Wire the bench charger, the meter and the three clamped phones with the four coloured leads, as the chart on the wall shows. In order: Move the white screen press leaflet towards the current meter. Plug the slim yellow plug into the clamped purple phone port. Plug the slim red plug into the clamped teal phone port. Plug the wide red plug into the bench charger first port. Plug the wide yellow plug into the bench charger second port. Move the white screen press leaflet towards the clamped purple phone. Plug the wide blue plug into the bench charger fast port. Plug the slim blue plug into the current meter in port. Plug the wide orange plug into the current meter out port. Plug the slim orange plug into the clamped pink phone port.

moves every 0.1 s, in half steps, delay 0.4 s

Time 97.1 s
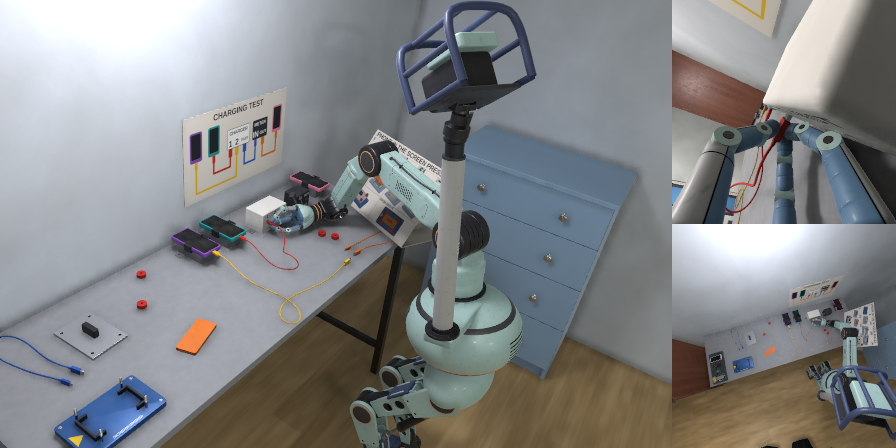C531 R479759673413507451508600501002t500487646i504505646m494505645e557683661

R501502511500516500500t503524485
R503502512501516498500t503524485i483483485
Rt503524485i482483484
Rt503524485
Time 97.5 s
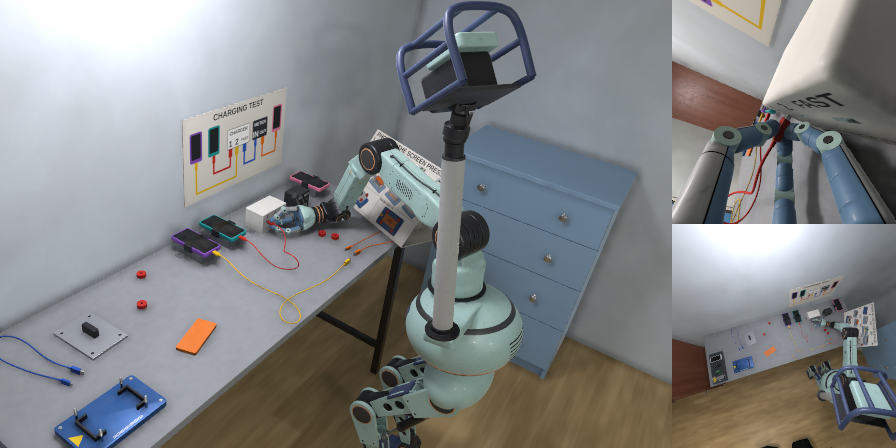C531 R479759674409507460508600500003t500486646i504505646m494504645e557679660

R497502508t503524485i483483485
R495502506t503524485m522483481
Rt503524485
Rt503524485
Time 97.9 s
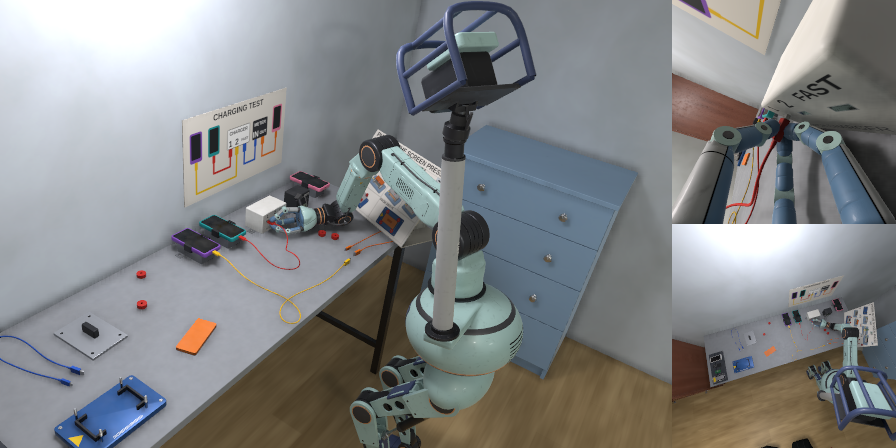C531 R479759674406507465508600500002t500486646i504504646m494504645e557678660

Rt503524485
Rt503524485
R495502509t503525484i480481482m523482479
R493502509t503526484
R490502513t503526484i481481483
R489500514t503526484
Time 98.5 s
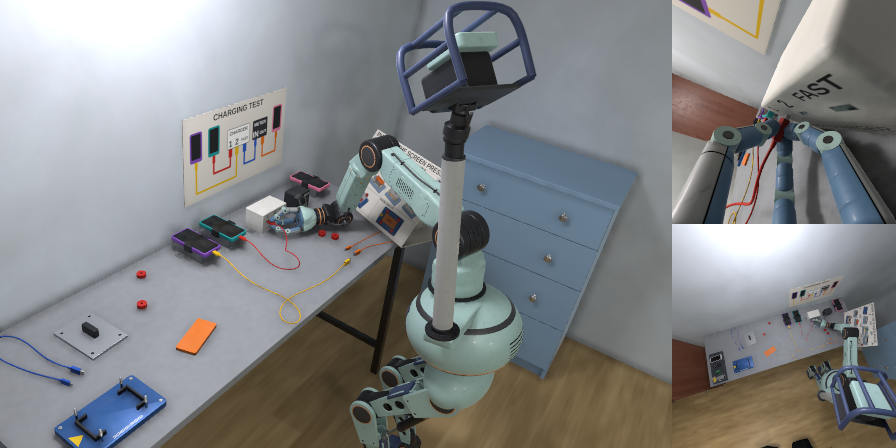C531 R479759674406507466508600500002t500486646i504504646m494504645e557678660

R486500517t500525485i474483475m527484476
R484502518
R485502516
hold
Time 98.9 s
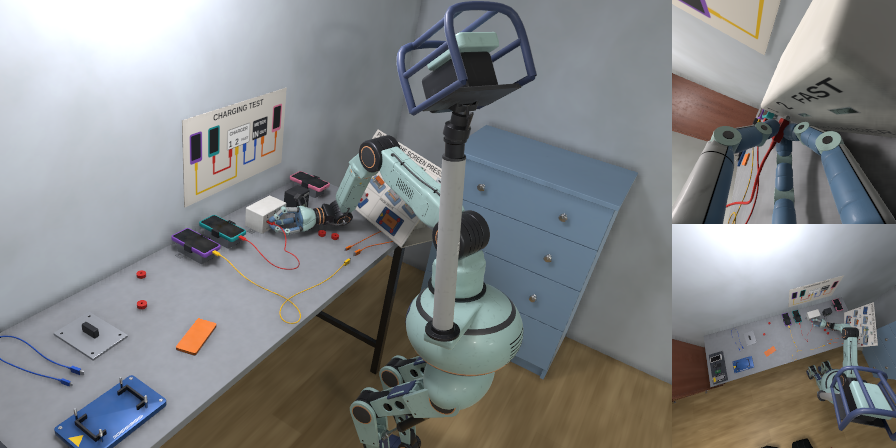C531 R479759674407507465508600500002t500486646i504504646m494504645e557678659

hold
R496502505t500522487i478484479m526485479
R504500498t500511495i489492492m513493492
R505500497t500499500i499500500m499500500
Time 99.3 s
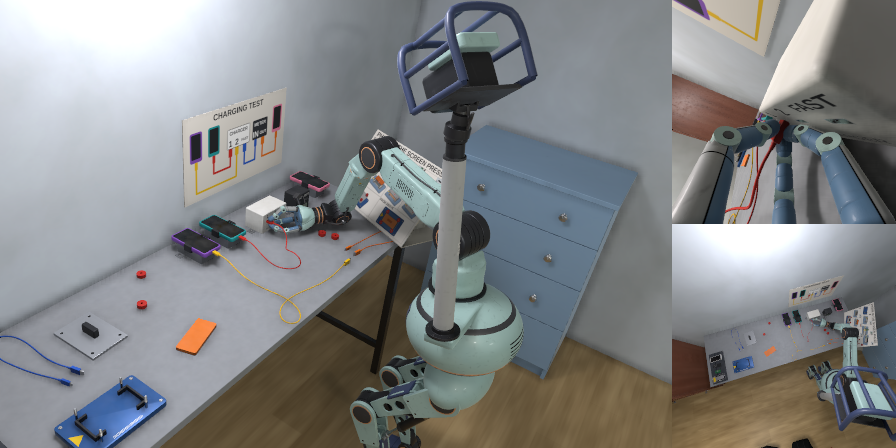C531 R478759675406507465508600500002t500487646i502505645m493504645e557679660

R506500499t500497500i501501499m497501500
R512500502
R518500504t500501500i499499499m500499500
R526496505t500497500i502501500m497501500
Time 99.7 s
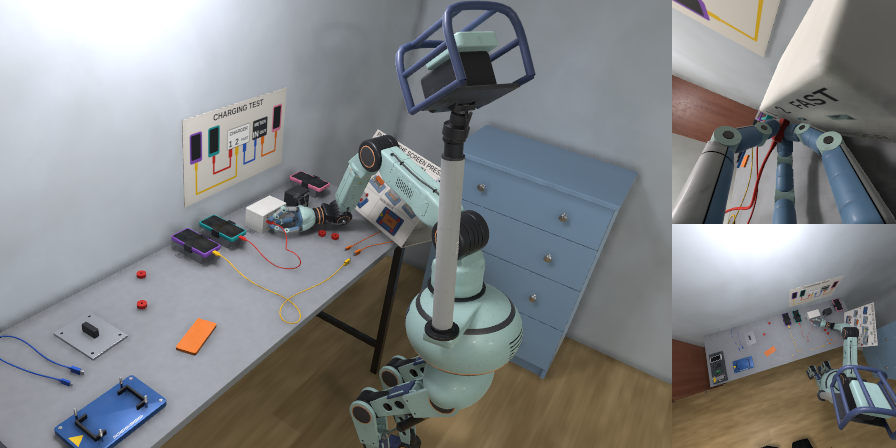C531 R478759675406508466508600500005t500486646i504506646m493506645e557677659

R531492506t500495500i510504501m494503501
R528488504t500496500i511504501m493503501
R524482501t500499500
R530468501m497501500
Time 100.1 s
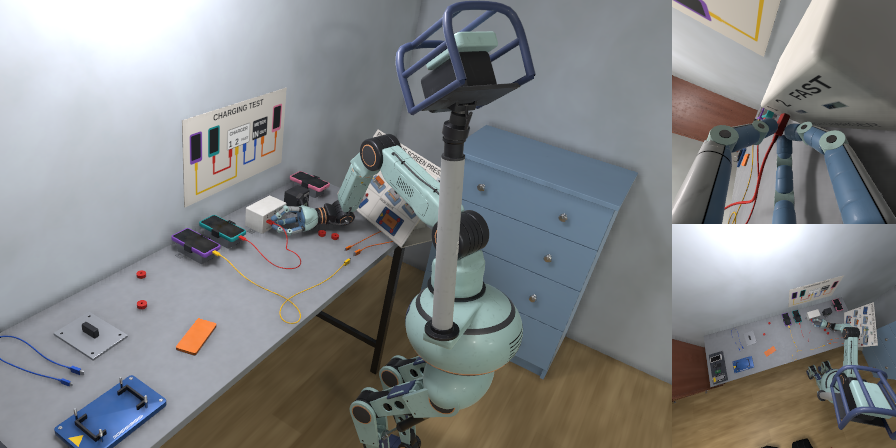C531 R482758676406508467508600500009t500483646i505506646m490506646e559676660

R540452501i502500500
R537438496m499501500
R527434491i501500500
R517448491
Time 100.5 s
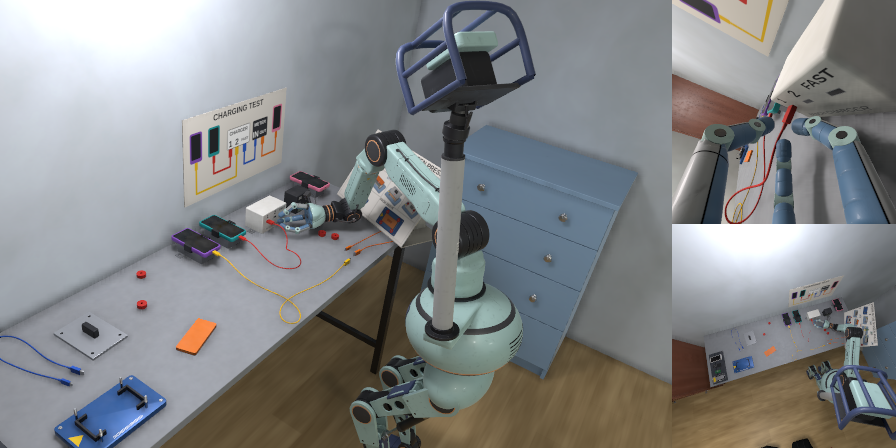C531 R488754676406508467508600500023t500480646i516510646m484509646e562671661

R509468495
R504486498
hold
R500500500
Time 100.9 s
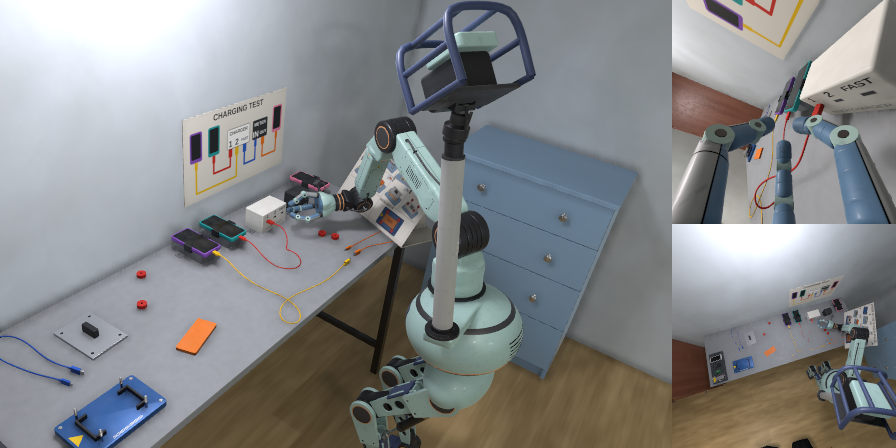C531 R495741675406508467508600500024t500480646i517510646m483510646e567659658

hold
R498500499
R500500487513492500500
R501500473528482500500
R504502457547470502500
R508502445562460506500
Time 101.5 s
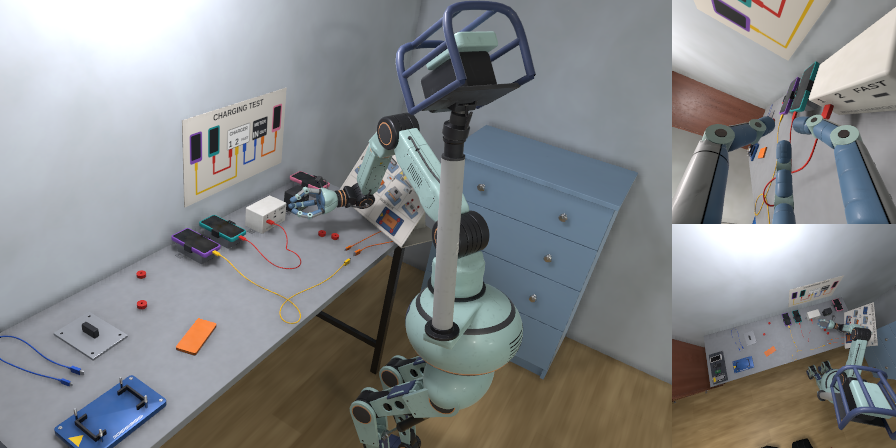C531 R495739674406508467508600500024t500480646i517510646m483510646e568657657

R513504444568454508500
R520506449569452509500
R524506457567448512500
R526506464564446512500
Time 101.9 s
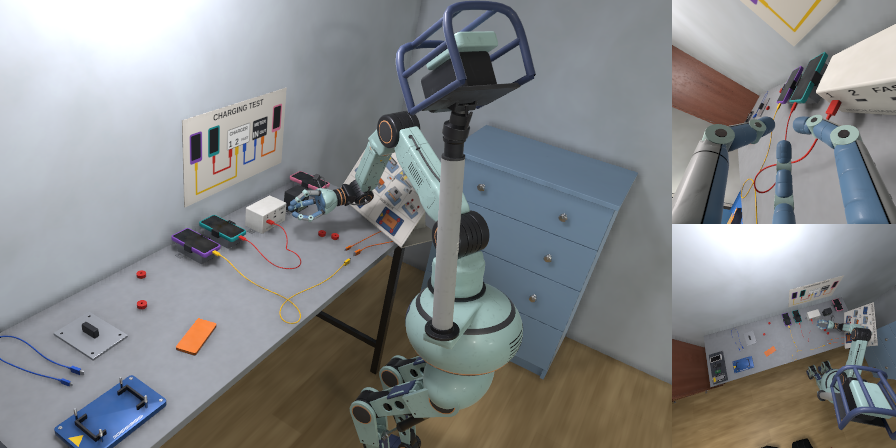C531 R496740668411515457506597522024t500480646i517510646m483510646e568654655

R529508470563444514500
R533508475562442516500
R535508479558440518500
R536508480555436518500
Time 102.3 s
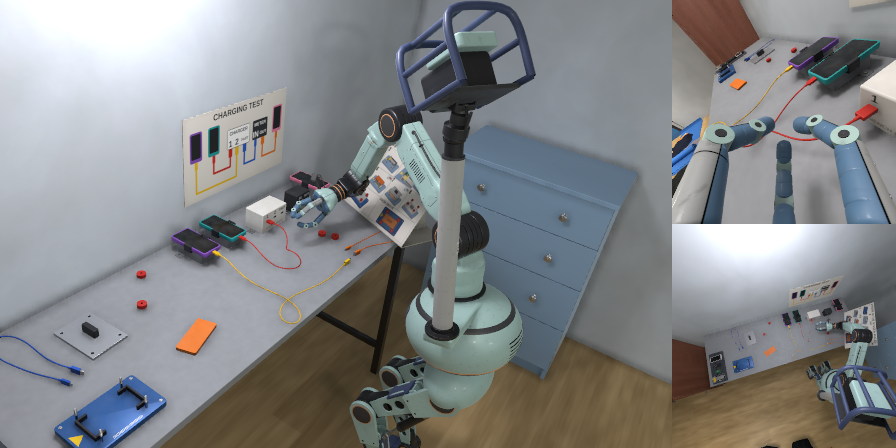C531 R501742656430539440479569569024t500480646i517510646m483510646e567645648

R538508481550434517500
R538508481549430516500
R538508484546428516500
R540508485540426517500
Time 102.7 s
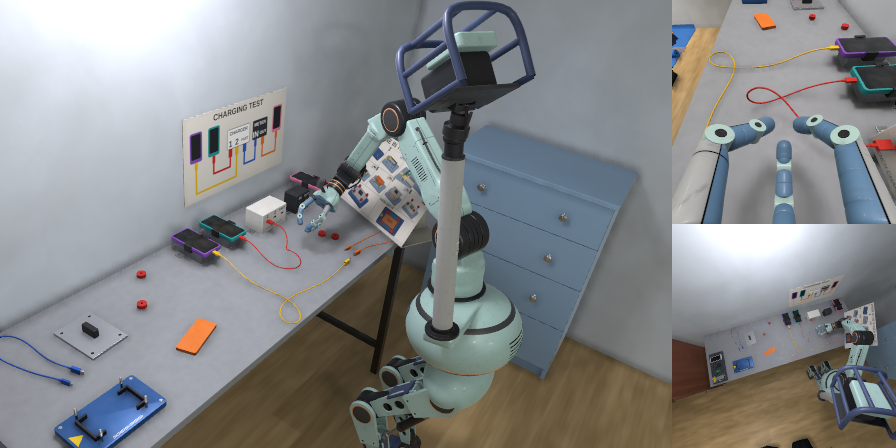C531 R509744650452560436439530574024t500480646i517510646m483510646e568639641

R538506487536426516500
R536506487534424515500
R537506486531422512500
R536504487527420511500
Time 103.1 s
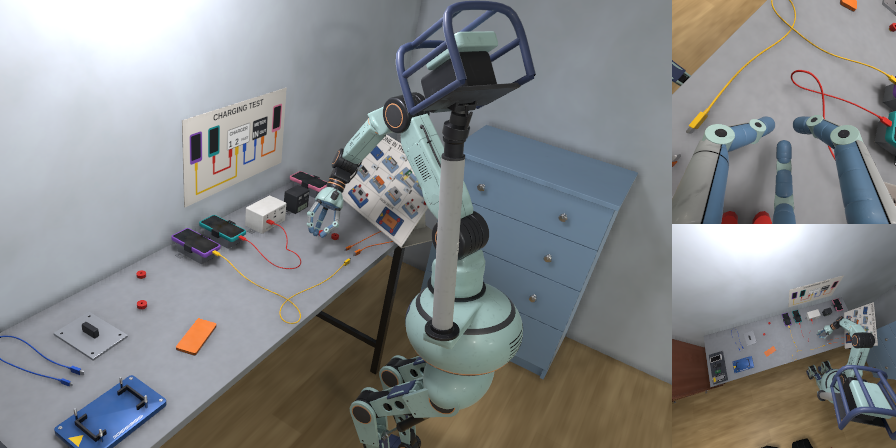C531 R517746647473576441410501543024t500480646i517510646m483510646e568634636

R533504488523420510500
R533504488519418508500
R531502486517418508500
R528502484515416507500
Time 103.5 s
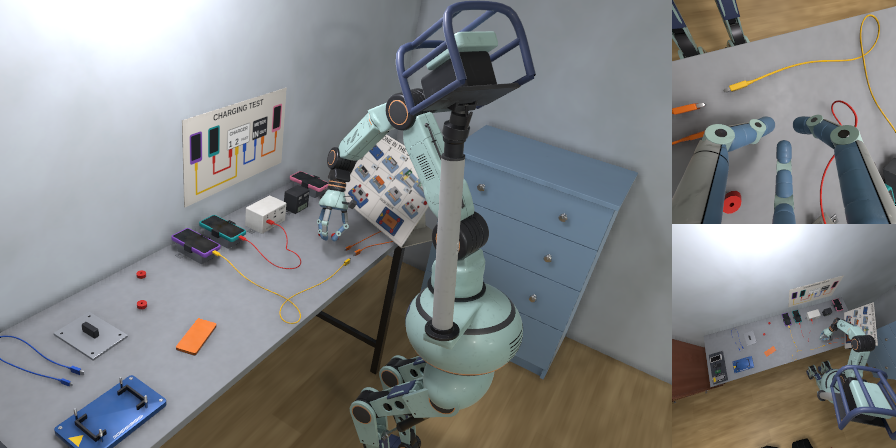C531 R527748644497589455404485477024t500480646i517510646m483510646e569628627

R527502486512416504500
R524500486510416503500
R520498488509416502500
R517498488506416502500
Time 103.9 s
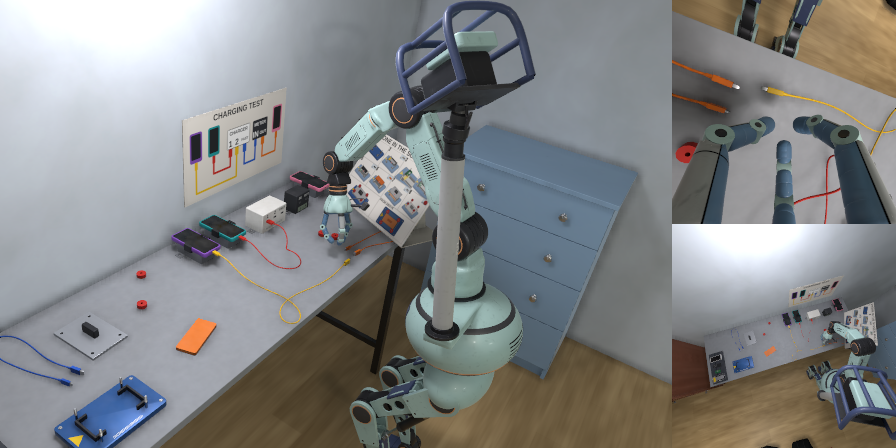C531 R535749642513595472438486423024t500480646i517510646m483510646e569624620

R514498488504416501500
R510496490504416498500
R506498489504416498500
R503504490502418497500
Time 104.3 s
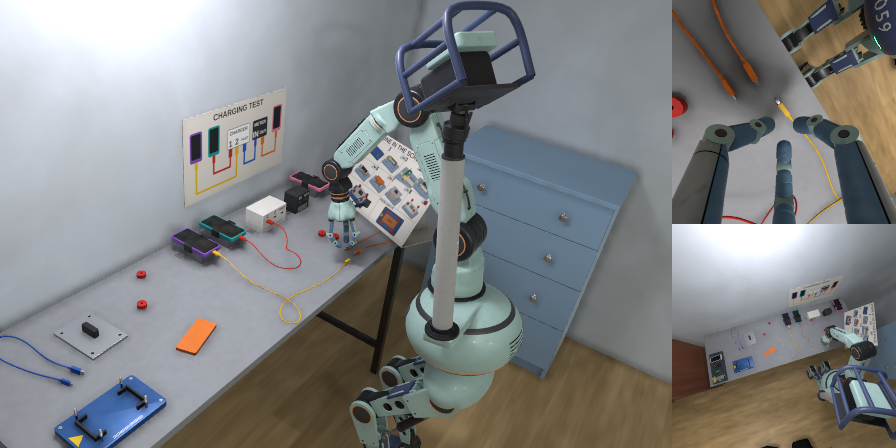C531 R540749639523597491498492400024t500480646i517510646m483510646e571620613

R502524491502430497500
R499544492501448498500
R498548493500470500500
R500536497
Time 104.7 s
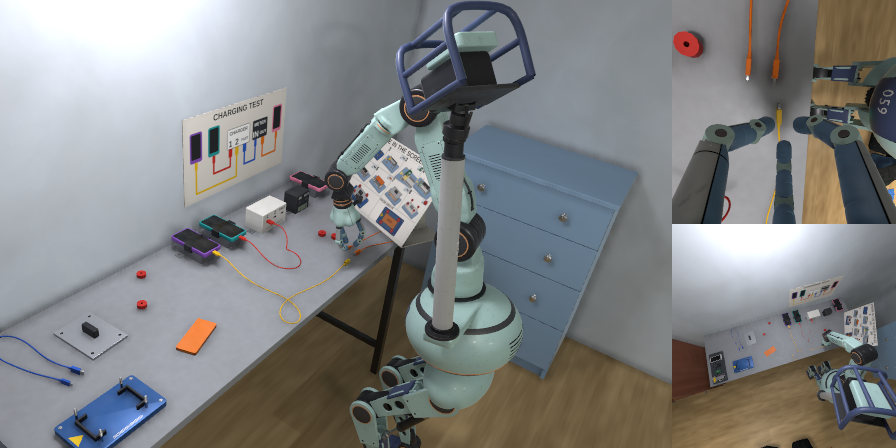C531 R542749638524597507552494415024t500480646i517510646m483510646e573618609

R501520498500500500500
hold
hold
hold
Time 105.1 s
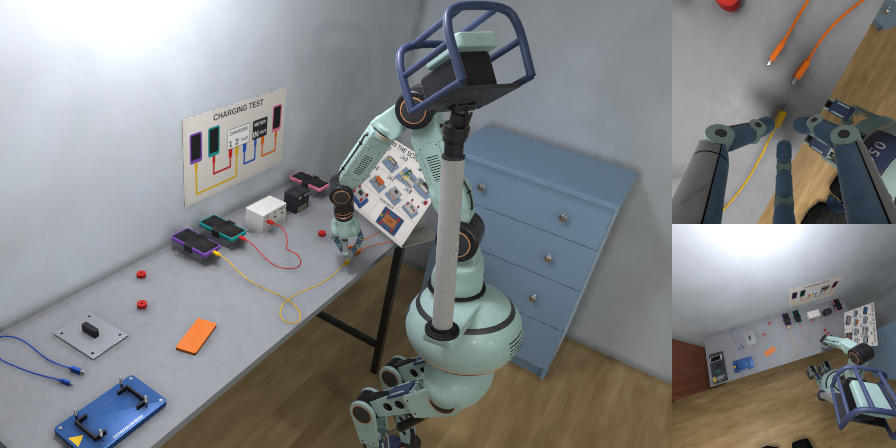C531 R541757636520596517582493443024t500480646i517510646m483510646e568621609

R502508497
R503518492
R502520494
R501518498
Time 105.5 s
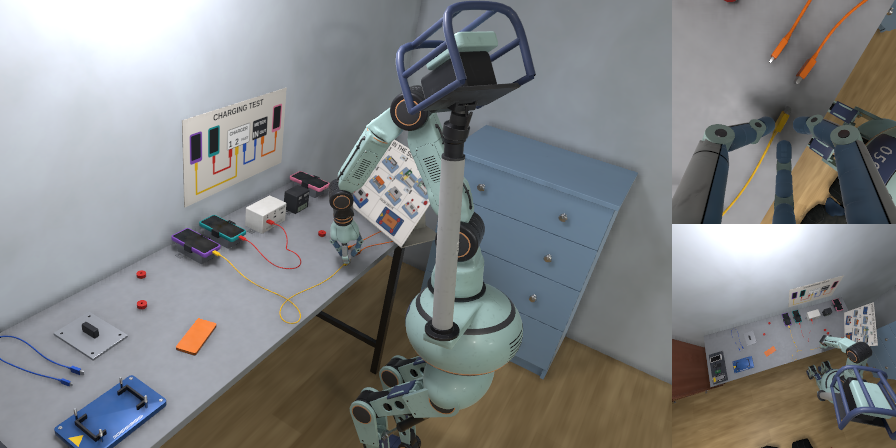C531 R542759636520596517582493443024t500480646i517510646m483510646e567622610

R500512500
R500504500
hold
hold
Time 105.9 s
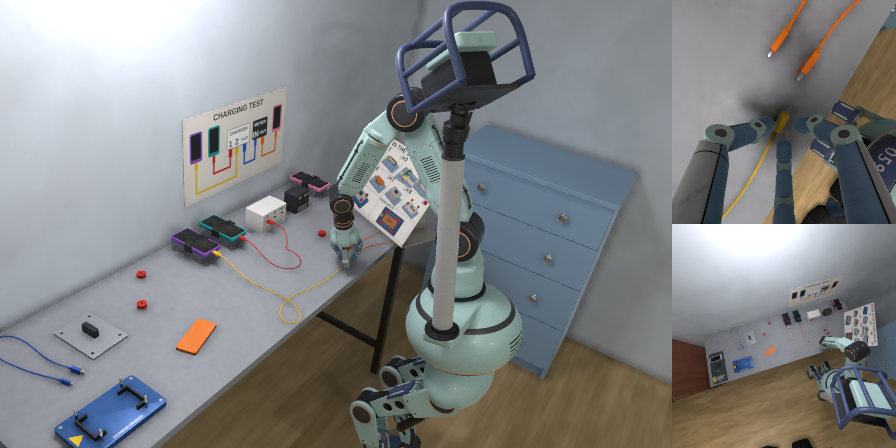C531 R542763635520596517582493443024t500480646i517510646m483510646e564624611

R500502500
R500504500
R500506500
R500506500
R500506500
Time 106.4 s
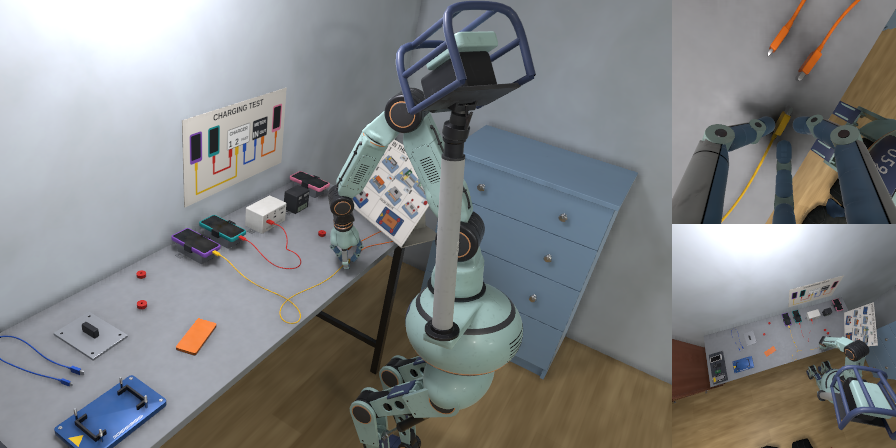C531 R542763635520596517582493443024t500480646i517510646m483510646e564624611

R500508500
R500500500
hold
Rm499500501
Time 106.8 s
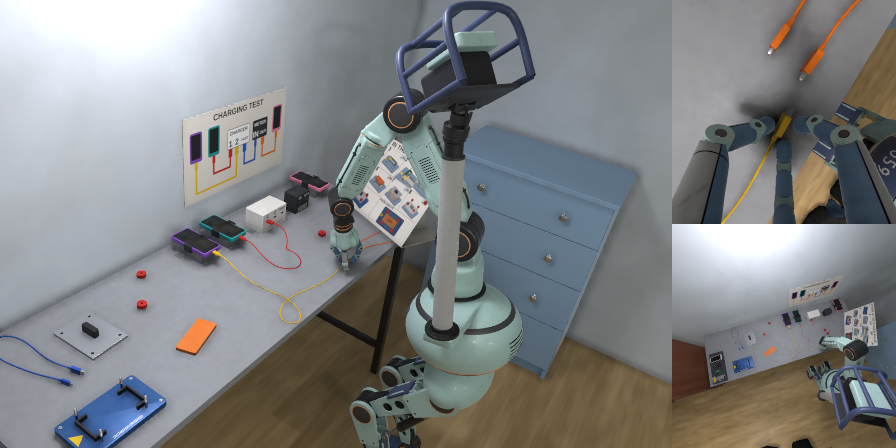C531 R542765635520596517582493443024t500480646i517510646m483510646e563625611

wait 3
Rt500504500i496497500m504498500
R499500502500502500500
R499502502t500504500i496497500m504497500
Rt500504500i496498500m504497500
Rt500504500i496498500m504497500
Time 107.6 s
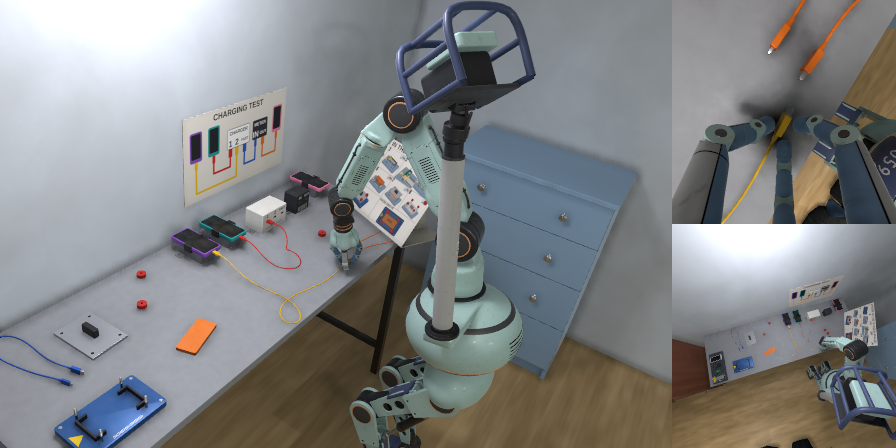C531 R542764635520596517582493443024t500480646i517510646m483510646e563625611

Rt500499500i498499500m504498500
Rt500501499m501499499
R500502500t500505498i495496497m504497497
Rt500509496i491494494m507495495
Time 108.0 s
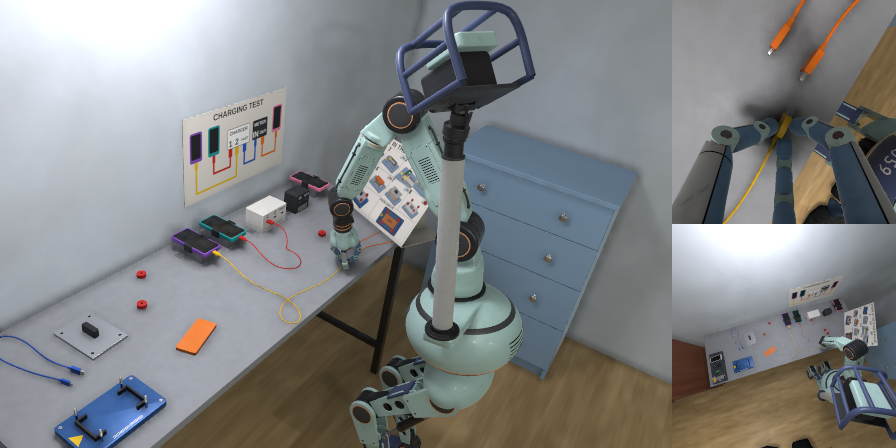C531 R542765635520596517581493442013t500485647i513507647m488507647e562625611

Ri491494494m508495495
R500498500m508495496
R500496500t500506498i496496498m506496497
R500492500t500505498i498497499m504496498
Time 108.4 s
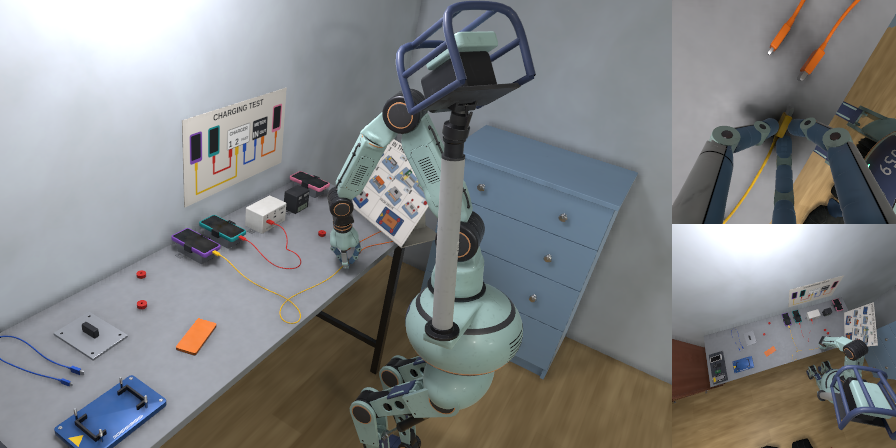C531 R542765635520596517581493442010t500485646i511507647m490506646e562625611

R500490500
R500486500i497497498
R500482500
R501484498
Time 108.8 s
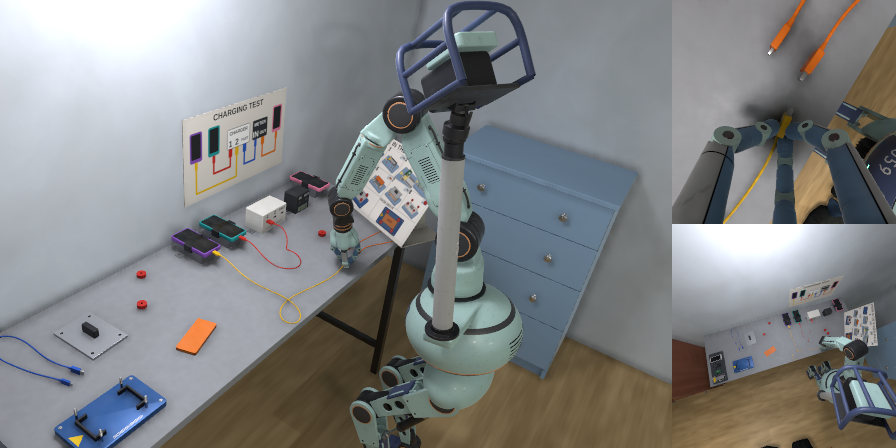C531 R542764635520596517581493442006t500486646i507506645m492506645e563624611

R500488500
hold
hold
hold
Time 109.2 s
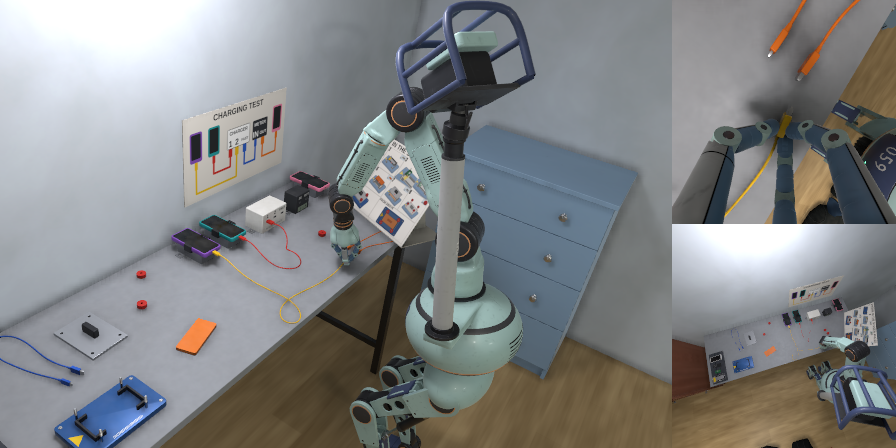C531 R542761635520596517581493442007t500486646i507506645m492506646e566622610

R502486501t500509496i493494496m508494495
R500466503500502500500t500513493i487491491m514490490
R499444504500516503500t500514493
R495428506502534507500
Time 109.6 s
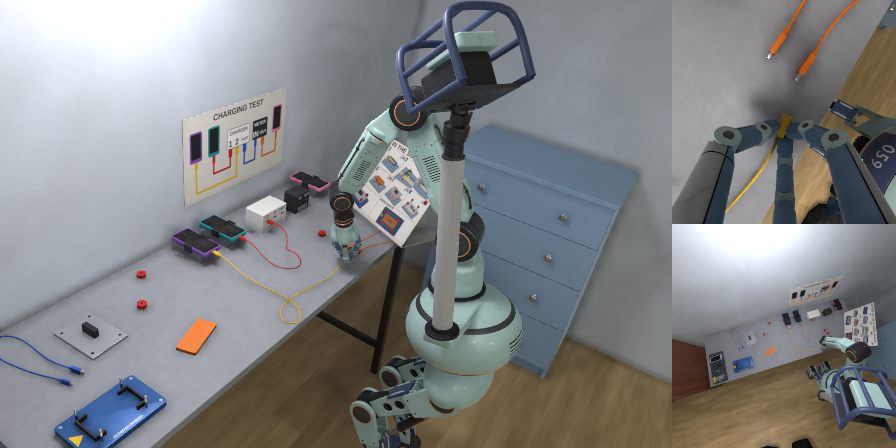C531 R542760635520596517581493442007t500486646i507506645m492506646e566622610

R493434512504556511500t500514493i487491491m515490490
R490450515502574514500t500516491i485489489m517489488
R486462517500582516500t500518490i483488487m519487486
R485464519500582516500i483488486m520487485
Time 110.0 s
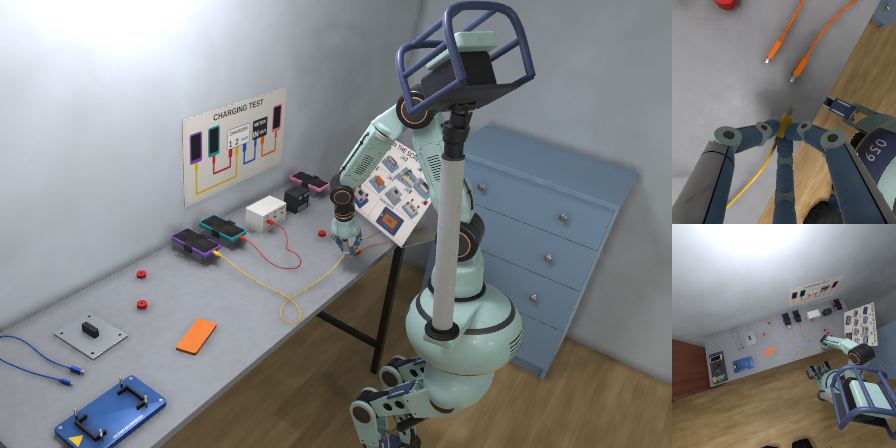C531 R542753636520597516578494438004t500487646i506505644m493506645e572618608

R484462518498582516500
R482460516498582516500
R481458518496582515500
R481460518492582514500
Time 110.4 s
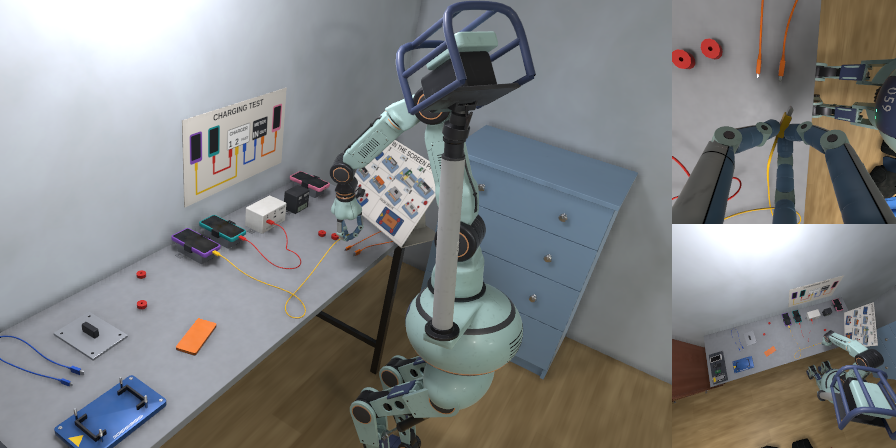C531 R539740639515599507531502405004t500487646i505505644m493506645e582614606

R480466515488582511500
R482474514484580508500
R481484511479580504500
R480492512475580503500
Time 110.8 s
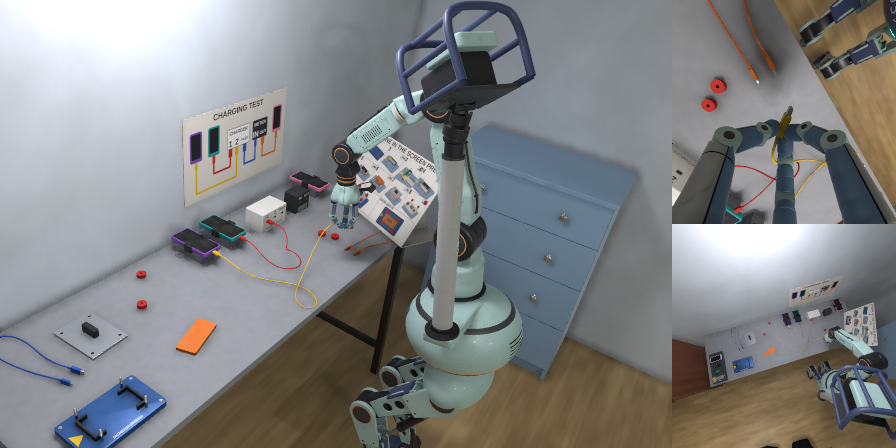C531 R535731643505600498468500405004t500487646i505505644m493506645e586612605

R479500511472578500500
R480506509467578497500
R479510511464576494500
R476514514462574493500
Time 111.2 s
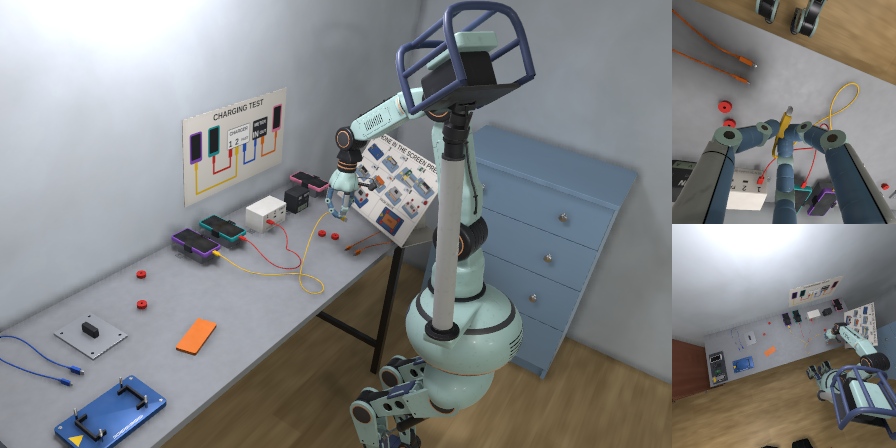C531 R530726645494599485419487443004t500487646i505505644m493506645e586613608

R476518514459572491500
R475520516456570491500
R474520517455568490500
R474518517452568487500
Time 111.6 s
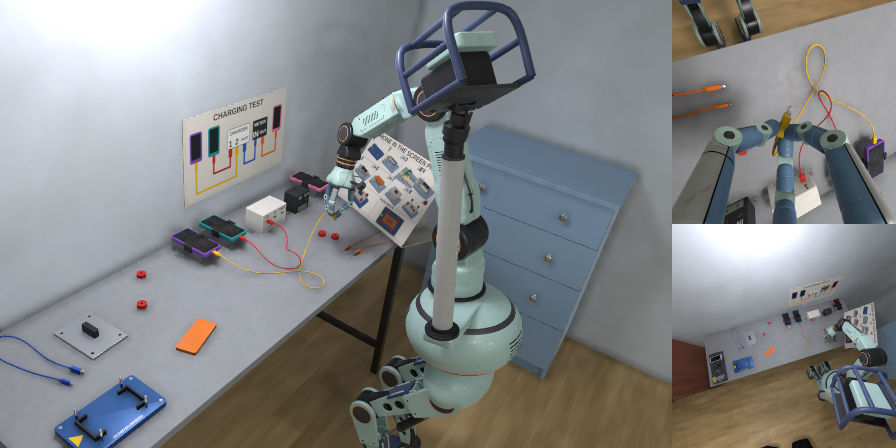C531 R525727647483593467402482502003t500487646i505505644m494506645e581617616

R472518519449566487500
R471518518447564489500
R471518518446560488500
R471518518442558487500
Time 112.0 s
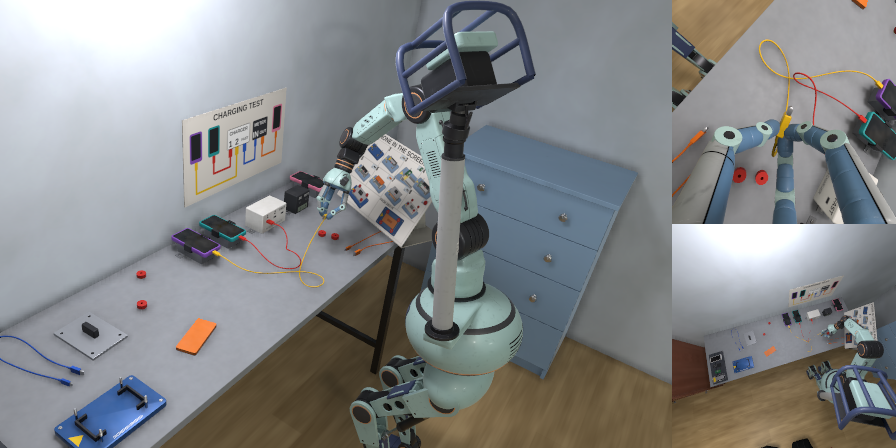C531 R520730650470582452413497550003t500487646i505505644m494506645e577622625

R471518518439556487500
R472518519436554488500
R474520520433552488500
R475520521433548488500
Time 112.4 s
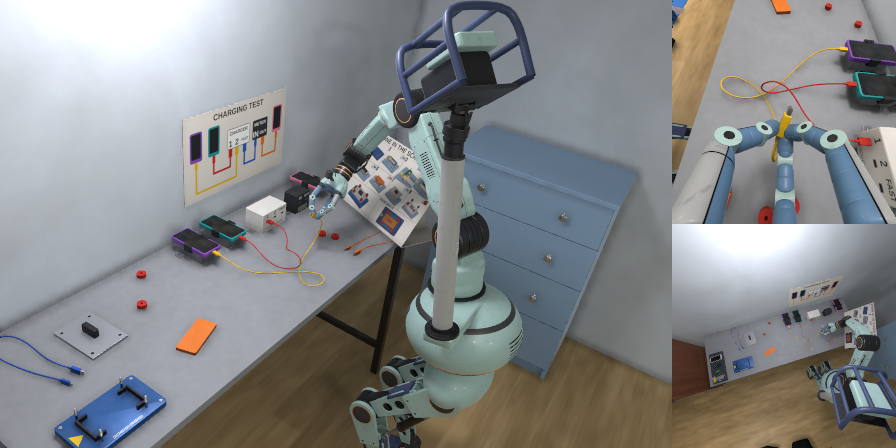C531 R512734654449562441452537580003t500487646i505505644m494506645e573634639

R477522525433546488500
R479524529432544489500
R483530535431542491500
R485536539434538493500
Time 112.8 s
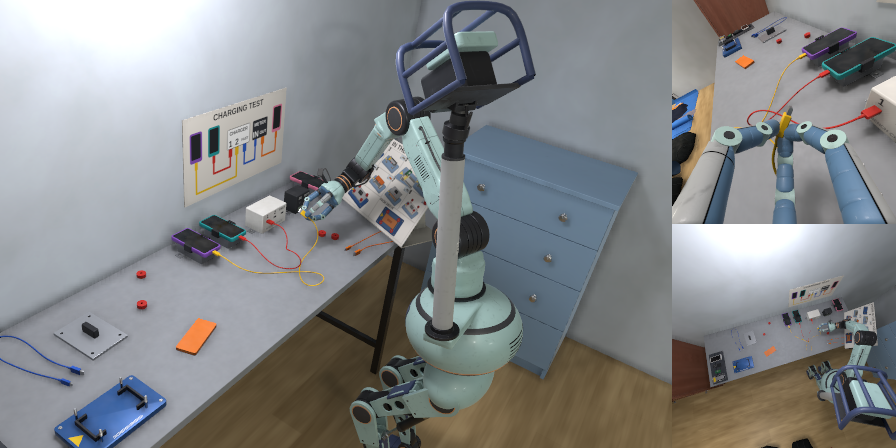C531 R505738658429538441489577563003t500487646i505505644m494506645e570645650

R480544538453528496500
R478548531471518498500
R478542521487510500500
R483530512
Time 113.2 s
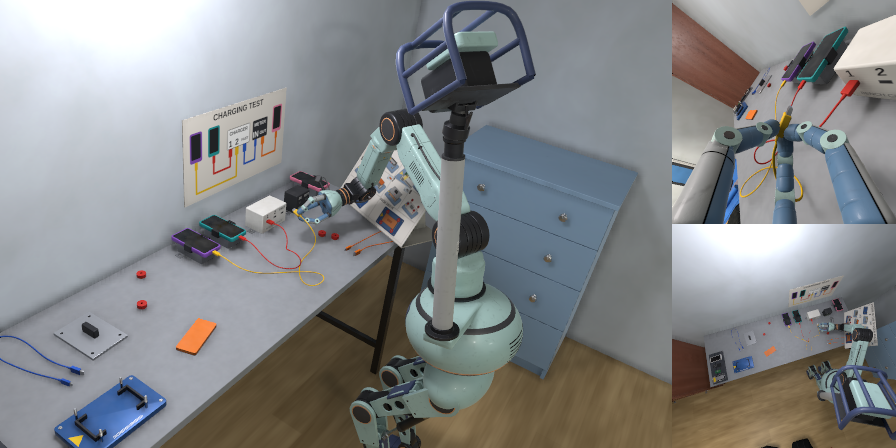C531 R501742664415518450508597522003t500487646i505505644m494506645e569654656

R489516504t500516491i486489489m516489488
Rt500513493i489491492m513491491
hold
R500500500
